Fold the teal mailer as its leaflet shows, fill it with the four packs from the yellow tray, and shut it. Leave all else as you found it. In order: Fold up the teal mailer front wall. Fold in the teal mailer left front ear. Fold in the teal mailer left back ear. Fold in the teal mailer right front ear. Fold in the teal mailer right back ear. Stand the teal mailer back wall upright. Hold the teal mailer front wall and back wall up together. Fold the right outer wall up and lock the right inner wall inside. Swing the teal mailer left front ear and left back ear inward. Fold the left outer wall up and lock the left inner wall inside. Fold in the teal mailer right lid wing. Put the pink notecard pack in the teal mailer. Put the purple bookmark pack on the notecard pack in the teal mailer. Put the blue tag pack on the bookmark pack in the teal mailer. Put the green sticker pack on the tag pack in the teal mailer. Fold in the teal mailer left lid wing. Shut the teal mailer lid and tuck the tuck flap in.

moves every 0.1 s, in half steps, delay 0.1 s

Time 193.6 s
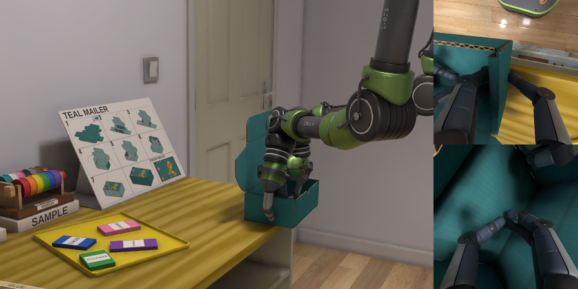C511 R544614612451583472420445475002t500490645i512510646m488509646e635536595 L539612582504597522455522413003t500509643i512489645m488489645e581537510

L496494497524502488500
L497494495522502488500t500475485i500521490m500522489
L496494497522500489500
L496494497515500492500
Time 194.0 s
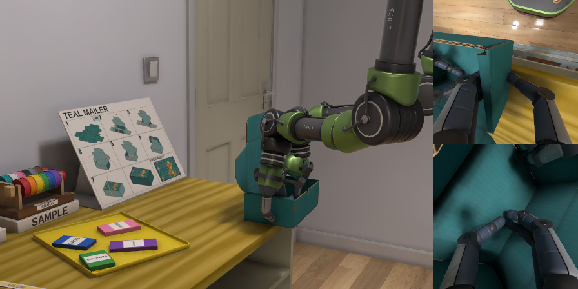C511 R544614612451583472420445475002t500490645i512510646m488509646e635536595 L538612582511593534456535418003t500509643i512488646m488489646e583537505

Li500522488m500523487
hold
hold
hold
L500494500493500503500t500477488i500521489m500523488
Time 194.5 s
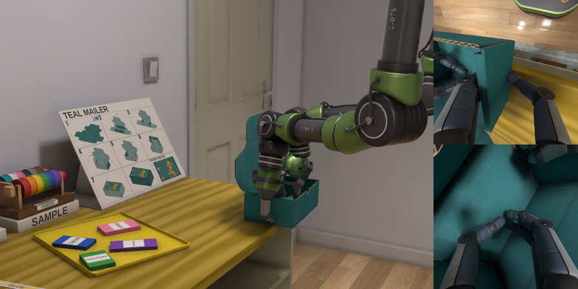C511 R544614612451583472420445475002t500490645i512510646m488509646e635536595 L538612582513591539457540419003t500509643i512488646m488488646e584537503

L502496502485498508500
L501498504478498511500t500479489i500520490m500521489
L501500506476498512500i500519490
L503502507476498512500t500480489
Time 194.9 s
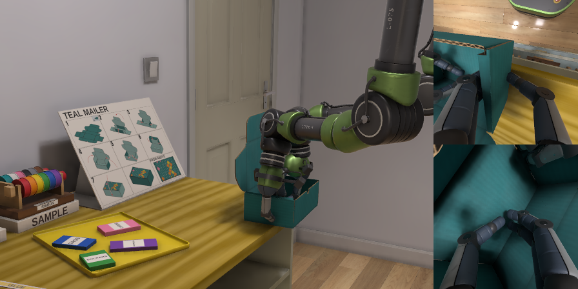C511 R544614612451583472420445475002t500490645i512510646m488509646e635536595 L538612582509595531456532416003t500509643i512488646m488488646e583537505

L503504507476500512500m500520489
L501504504482500509500
hold
Lt500480490i500517492m500518491
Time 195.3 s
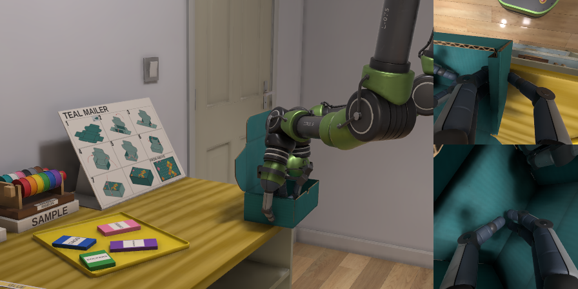C511 R544614612451583472420445475002t500490645i512510646m488509646e635536595 L538612582503598520455519413003t500509643i512489645m488489645e581537510

hold
hold
L500502500t500489495i500509496m500509496
L498500500t500500499i500501500m500501500
Lt500501500i500499500m500499500
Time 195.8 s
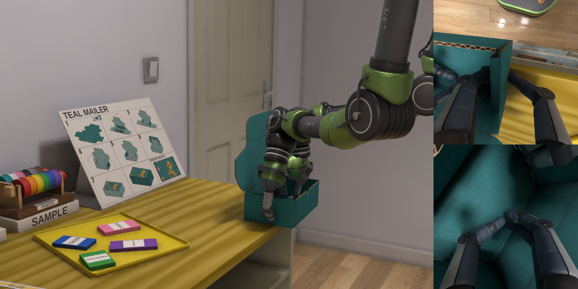C511 R544614612451583472420445475002t500490645i512510646m488509646e635536595 L538612582502598519455518413004t500510643i512489645m488489645e580537511

L498500500500500498500t500502500i500498500m500498500
L498498498509500493500t500503500i500497500m500497500
L498494498520502487500t500503500i500497500m500497500
L497492495531502483500
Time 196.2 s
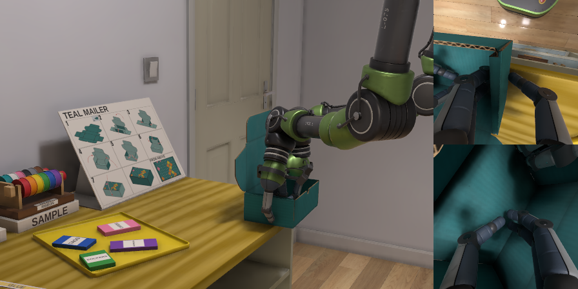C511 R544614612451583472420445475002t500490644i512510646m488509646e635536595 L538612582504598521455521413011t500513644i512485646m488486646e581537511

L495490495540502480500t500502501i500498500m500498500
L495494493542502479500t500504501i500498500m500498500
L495496495544502479500t500504501i500498500m500498500
L496498497542502481500t500504501m500498500
